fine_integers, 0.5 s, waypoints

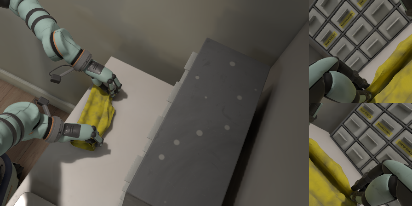R 592 65 27, 41 7 -91, 91 3 42, 0, tips 13 33 104, 18 44 106, 3 43 105. L 614 222 25, 45 -14 -88, -86 20 -47, 0, tips 12 -30 105, 19 -39 105, 4 -41 105. Camera 668 -277 874, 7 50 -86, 98 11 14
59193,6532,2657,19658,20477,4959,0,1285,3338,10425,1815,4363,10587,335,4316,10497,61356,22248,2486,-17363,22044,-5770,0,1224,-2994,10472,1925,-3922,10458,363,-4101,10547

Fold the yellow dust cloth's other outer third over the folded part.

59227,6506,4218,20668,21476,3344,5066,1290,806,10423,1797,7080,10531,321,7096,10511,61395,22271,2458,-17367,22077,-5726,49,1407,-4533,9909,1653,-2964,9939,400,-3529,10231
